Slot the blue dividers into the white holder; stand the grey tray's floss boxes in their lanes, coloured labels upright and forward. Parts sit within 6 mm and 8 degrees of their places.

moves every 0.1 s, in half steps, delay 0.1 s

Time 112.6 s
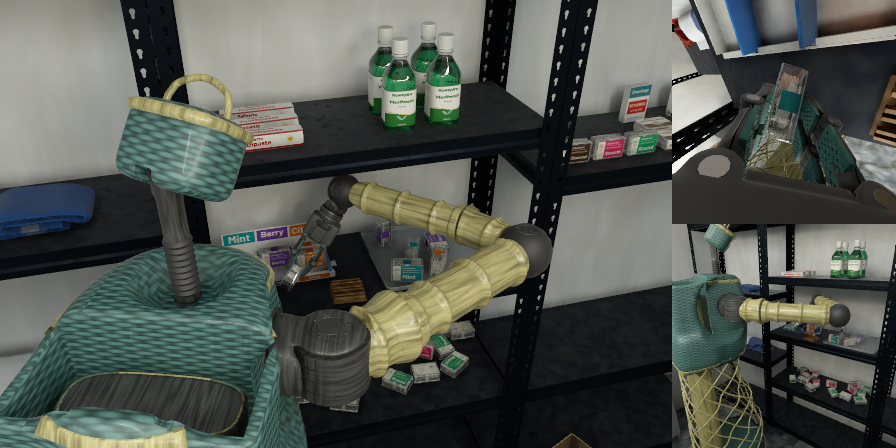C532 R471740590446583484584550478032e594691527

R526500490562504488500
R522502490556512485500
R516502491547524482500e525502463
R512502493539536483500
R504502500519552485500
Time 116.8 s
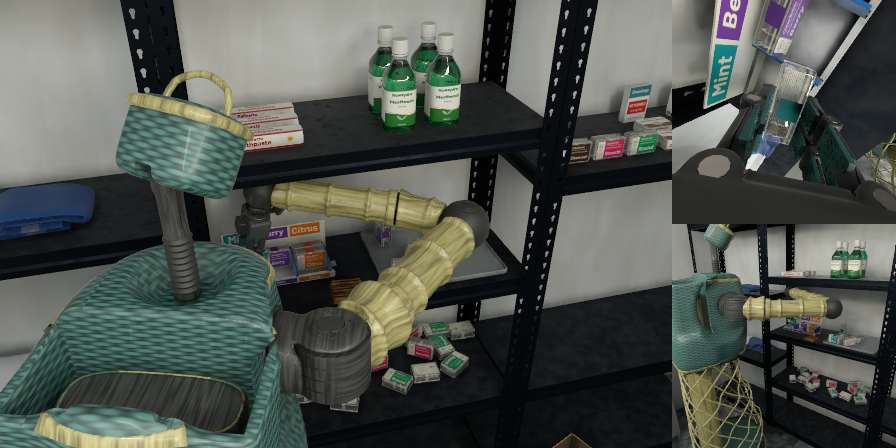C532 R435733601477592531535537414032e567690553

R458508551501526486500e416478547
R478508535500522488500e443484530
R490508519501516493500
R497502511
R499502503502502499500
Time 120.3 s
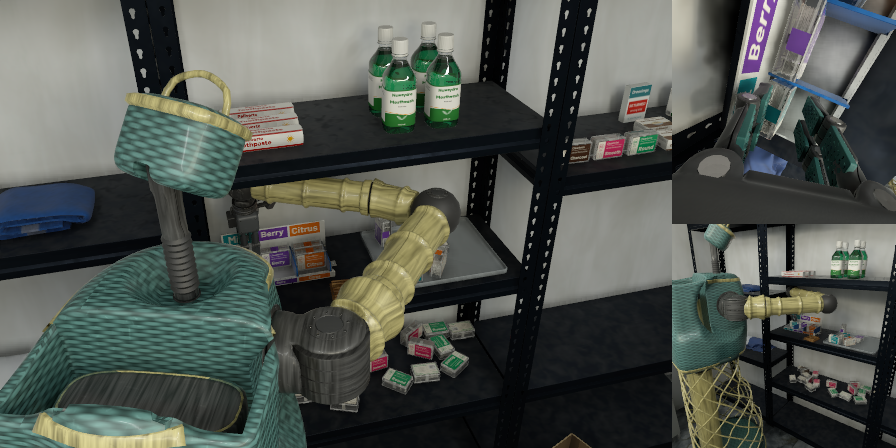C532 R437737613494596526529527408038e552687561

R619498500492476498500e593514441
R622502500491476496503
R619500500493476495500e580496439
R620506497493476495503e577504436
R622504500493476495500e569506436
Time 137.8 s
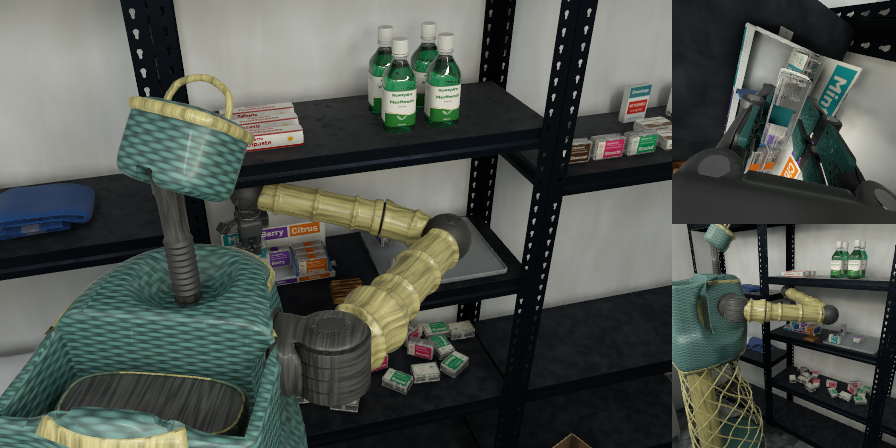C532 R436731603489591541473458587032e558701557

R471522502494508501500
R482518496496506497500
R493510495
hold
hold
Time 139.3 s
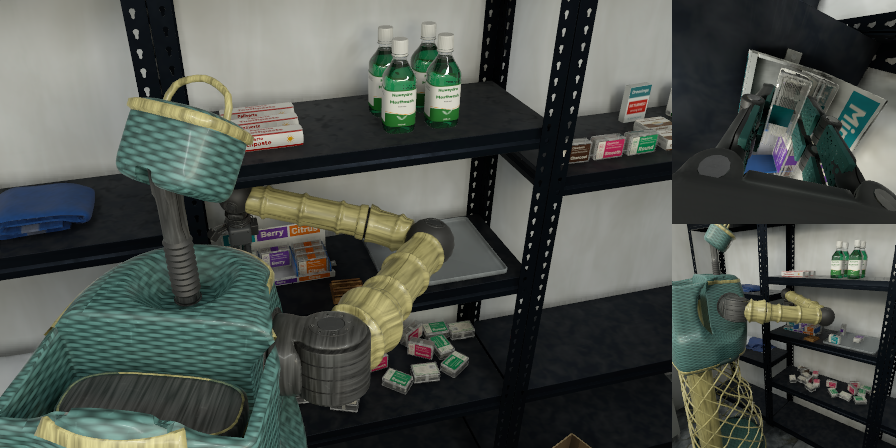C532 R430742604493596527477472593032e549707561

R498512508
R498510505
R498512505
R497512504
R498510501
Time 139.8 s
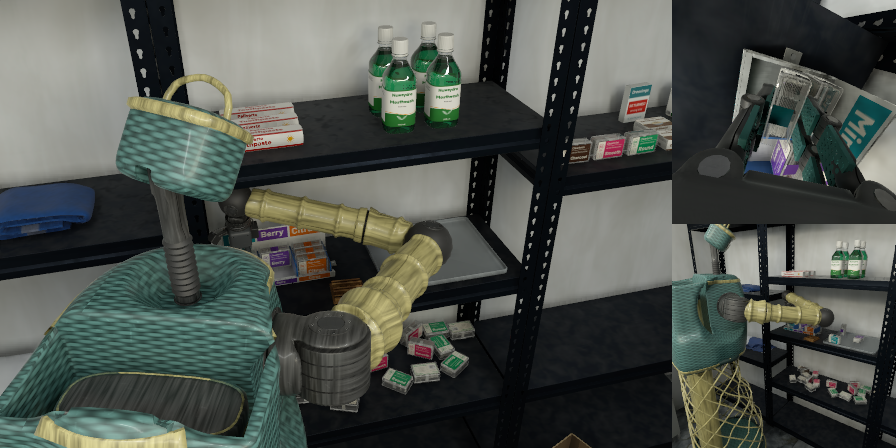C532 R430745606493596527477472593032e549708561

hold
hold
R500502500497500499510
R500502500497500499506
R500502500500500500500
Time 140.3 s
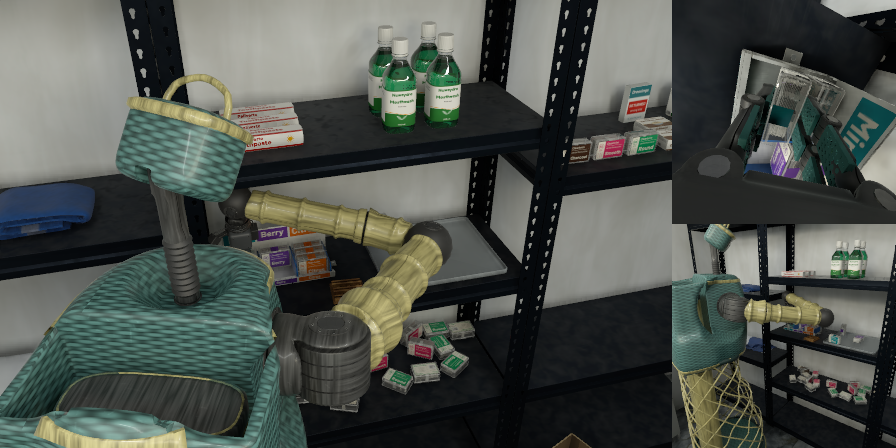C532 R429746606493596527477472593033e549708561

hold
R499496503
R498490508e495500503
R495482512e491496505
R494476515e490492506
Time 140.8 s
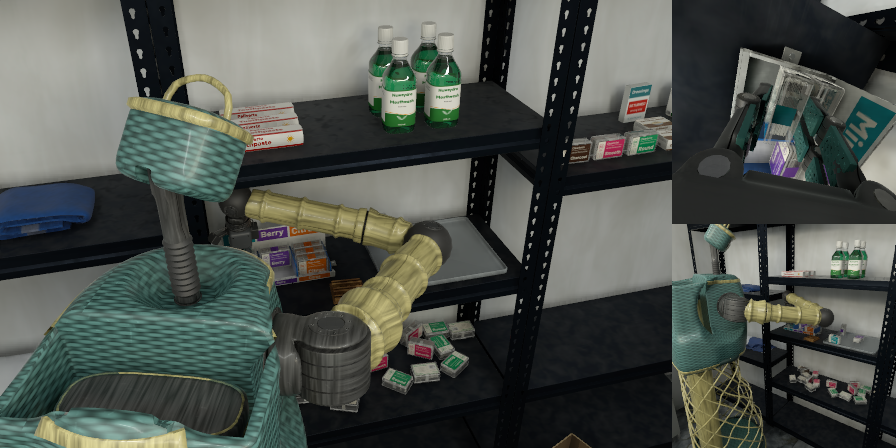C532 R429746607493596527477472593038e548708561

R501472511502500499500
R515472503505500497500
R538474499512502493500
R563482497518502487500e545474482
R584492499522500486500e565484468
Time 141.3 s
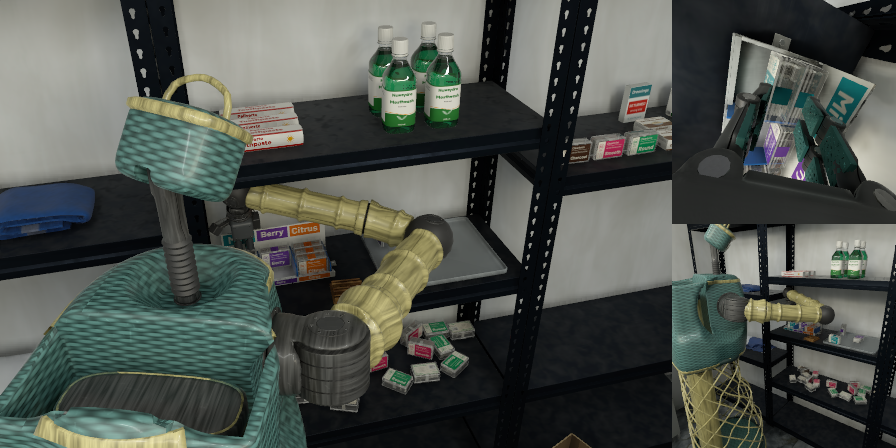C532 R433739609496595531477469592038e550703561

R598498498522498486500e573486459
R604502497517500486503e575486453
R604506494512500484500e577488450
R604506494507500487504e575486446
R603506495503500489500e575488442
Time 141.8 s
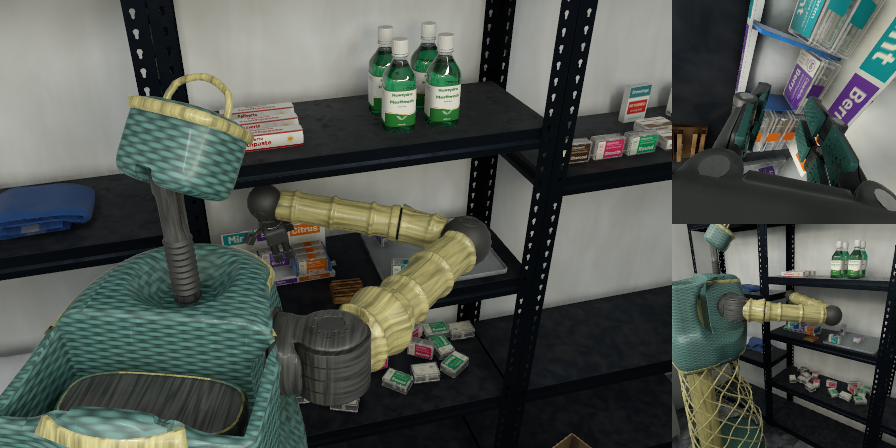C532 R460738608508588547471457585041e570699549

R603502495498502492503e571490439
R603502495493502495500e565496436
R602504493490504499500e566498430
R602504493488506502500e564494430
R603504492482508505500e559494430
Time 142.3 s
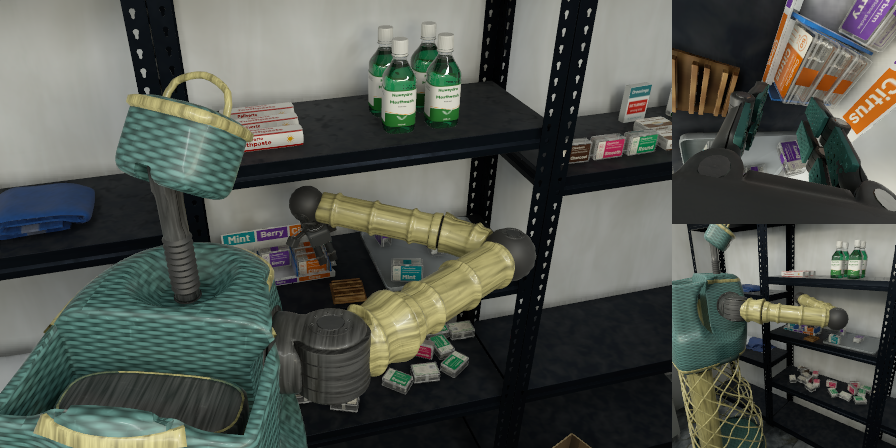C532 R489739606514588545470461587045e590697531

R603500495480510509500e553490431
R603500495476514511503e544488439
R600500494475516512500e536492445
R600498494473520513500e530496451
R598498495471522514500e523498459
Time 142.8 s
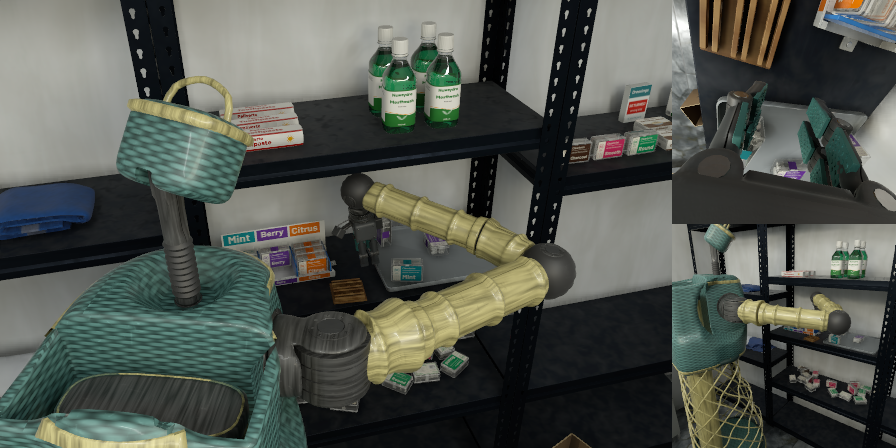C532 R518740604509596525483477596048e604695513

R587502495473522513500e516502471
R571502496478520510500
R550500499485516506500
R532498500490510503500
R516498500494504501500
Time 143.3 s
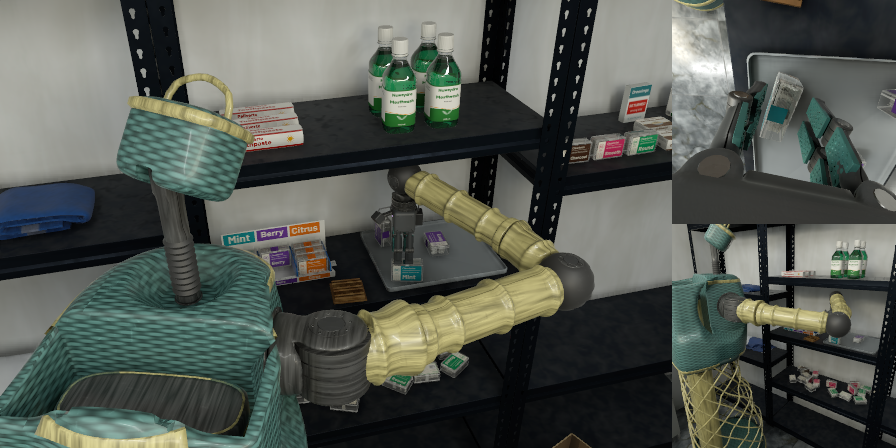C532 R540741603500600502503498600048e609694504

R504498500497502499500
hold
R497500499
hold
hold
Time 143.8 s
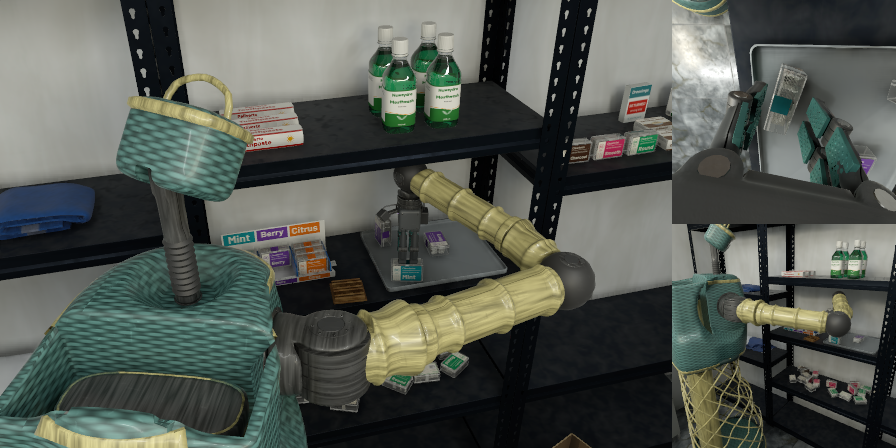C532 R542740603499600499505501600048e609694504

R497506499
R497512499502500499500
R499520498
R499526498e501512497
R497524499e501514497
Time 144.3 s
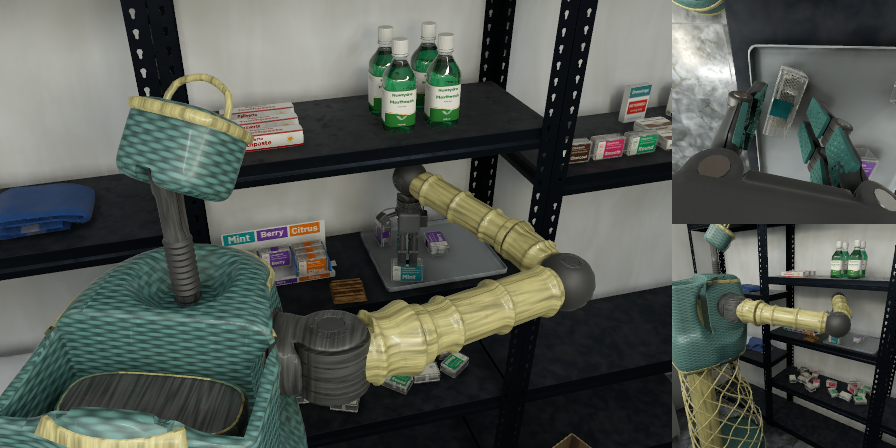C532 R542743603499600500505500600048e609694504

R498514501
R497506499
hold
hold
R500498500500502500480
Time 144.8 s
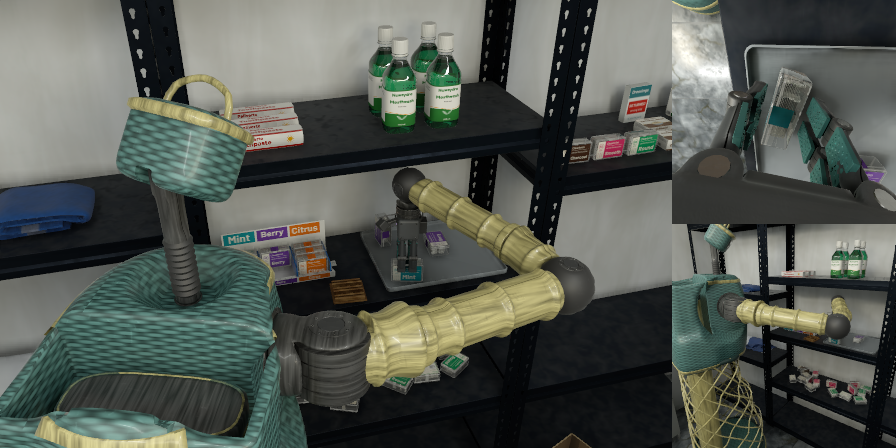C532 R542747603500600500505500600048e609696504

hold
hold
hold
hold
hold
R498490501
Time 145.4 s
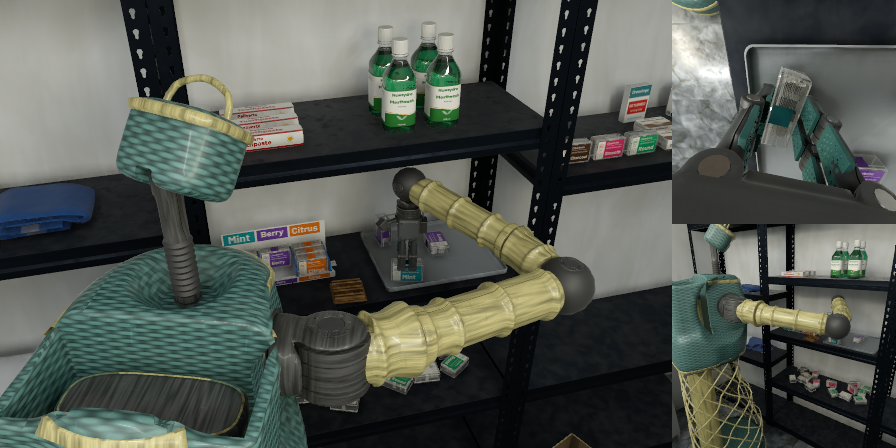C532 R542747603500600500506500600032e609696503

R496478500502500499500
R480468497506498499500
R459464493512496498500e497492506
R430472489515496498500e493498513
R404486485515494498500e485504527
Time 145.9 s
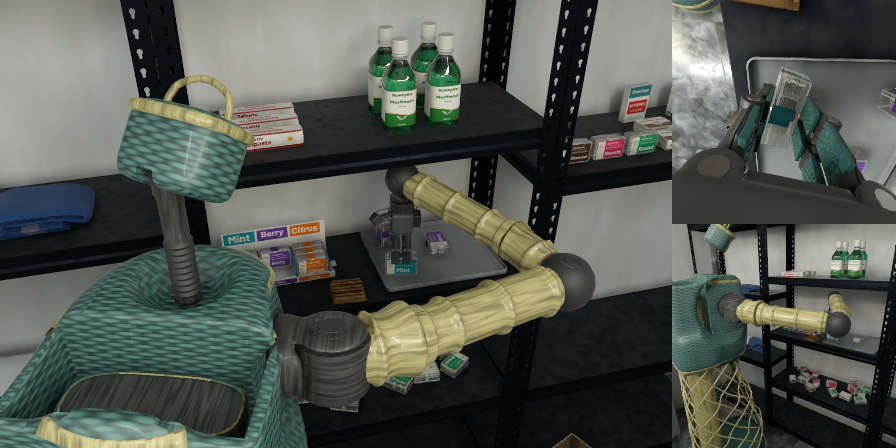C532 R536740602501600507504493600032e609694504

R393496482515494498500e482506533
R391500481516494500500e478508538
R391498481516494500500e471508546
R391498481516494500500e467506551
R391496481514494501500e463508553
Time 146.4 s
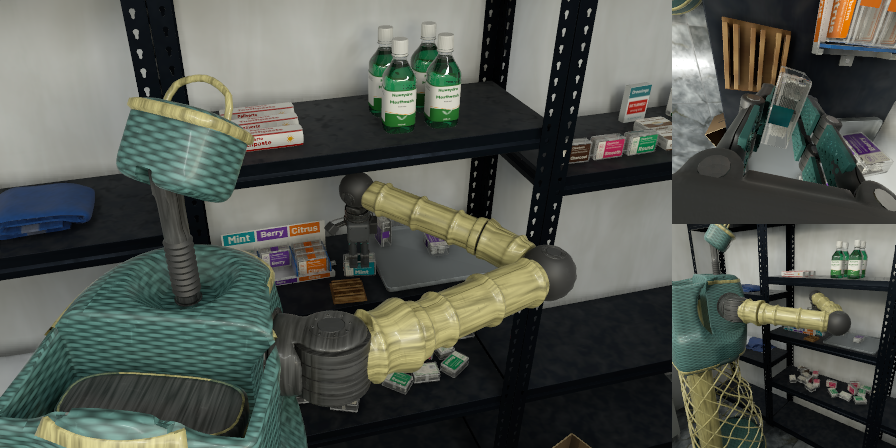C532 R506739597502598522499478598032e603696514

R390494479513494499500e455508562
R390492479513494499500e449506565
R389492482513494499500e441506570
R391490486513494499500e433502572
R389494487513492499500e428502572
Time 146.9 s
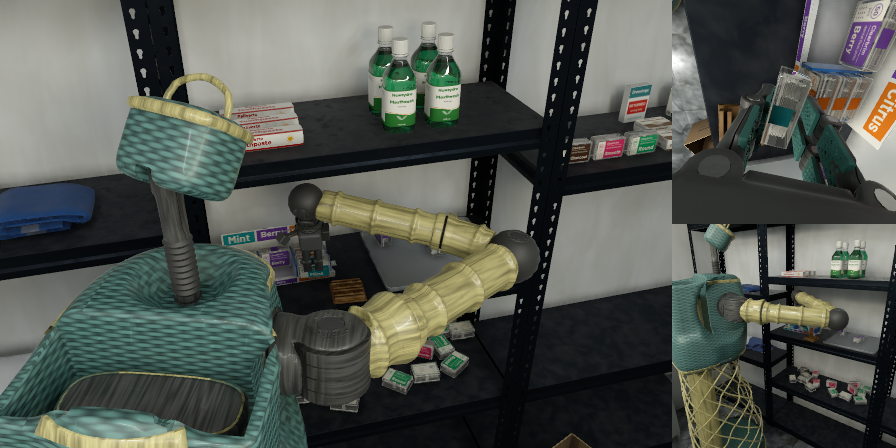C532 R476738592501594535493466594032e590697532

R390492488512492500500e423498571
R389494491509492500500e414502571
R391494497506490499500e412498568
R395496504503488498500e411500562
R412492515498488501500e431500545
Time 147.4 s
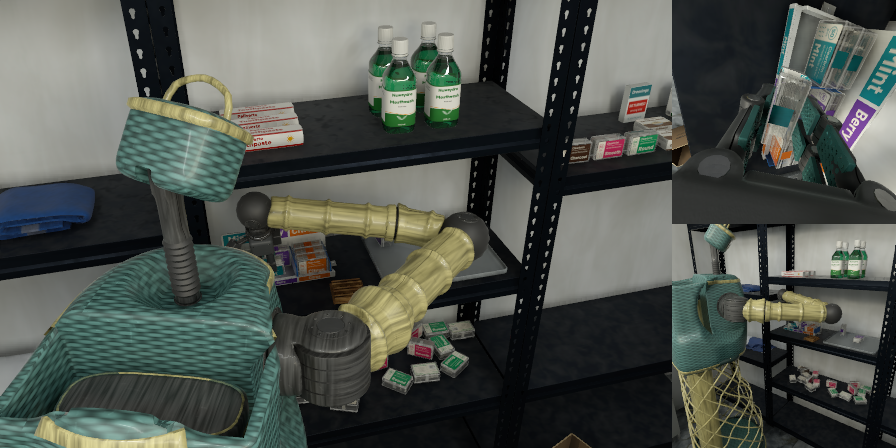C532 R445736590499590543485458589032e567697552

R433492524494488506500e454498528
R460490523492490507500e476504514
R480492518494492506500e493506504
R492496511497496504500
hold
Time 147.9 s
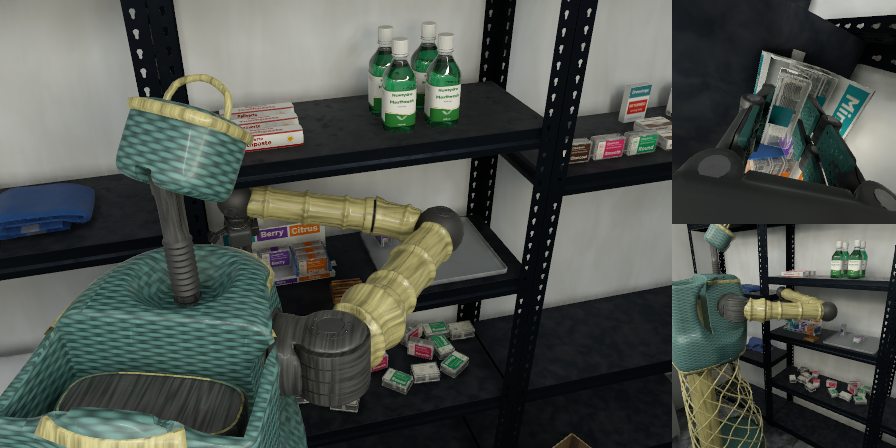C532 R432734596492592537478462590032e554698559

hold
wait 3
R502500499
hold
hold
hold
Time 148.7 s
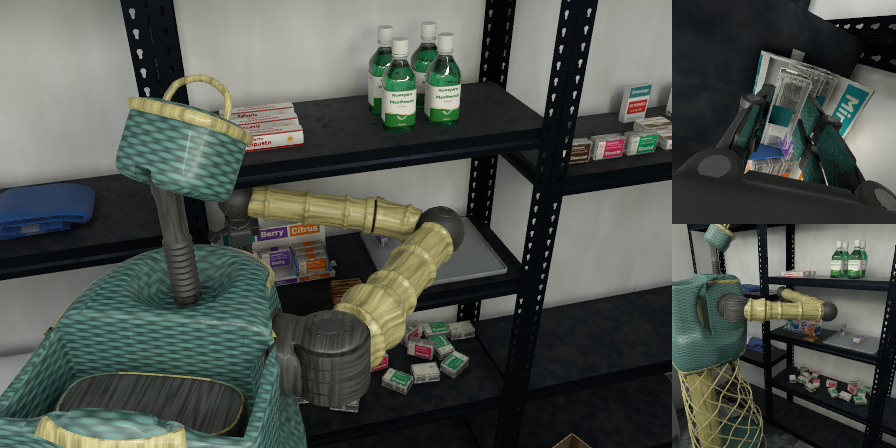C532 R432734596492592537479462590032e555698559

R499502498496500500500
R499506498494498501500
R498512501494498501500
R499518503493500499500
R499524503492500498500
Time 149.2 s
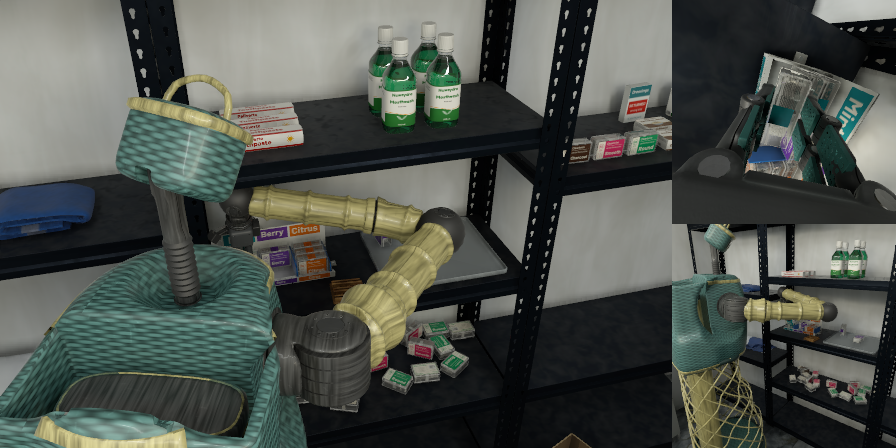C532 R432736596491594534478465591032e555698559

R497526504492500498500e492516502
R498526505495500498500e494518501
R500526504495500498500e496516500
R499522503e496512500
R498518501e497512499
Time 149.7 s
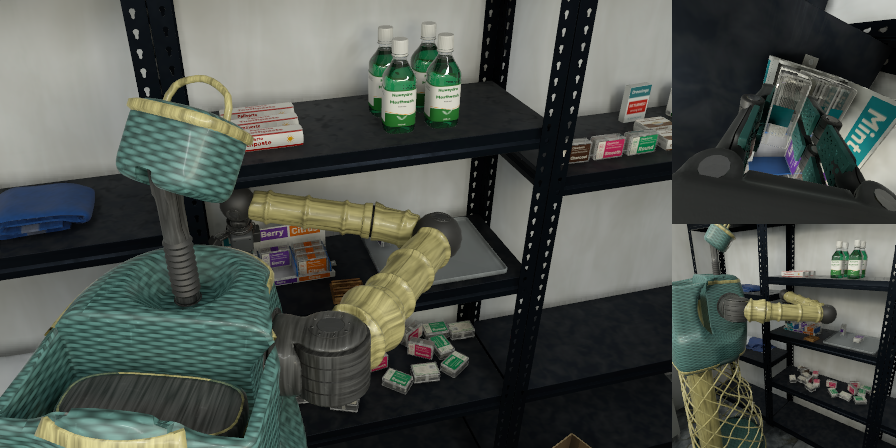C532 R432743597492596527477472593032e553702560

R499516498
R500512500
R500508500
hold
hold
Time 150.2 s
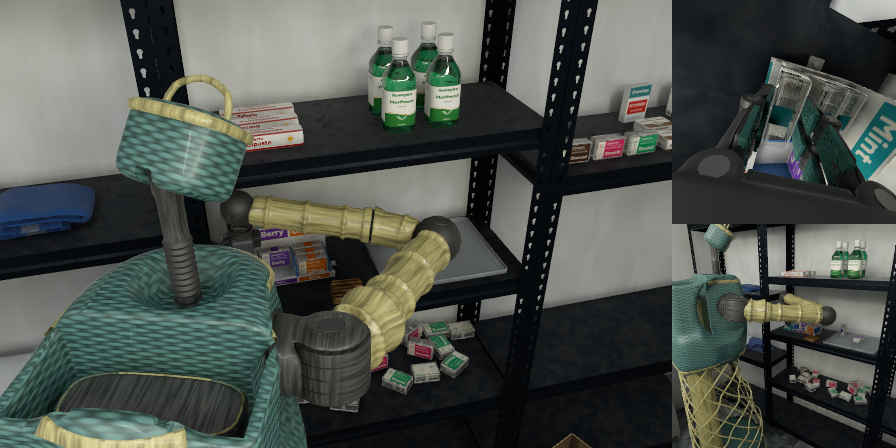C532 R432746597493596527477472593032e553704559

R500504500500500500510
R500504500500500500506
hold
hold
R498496501
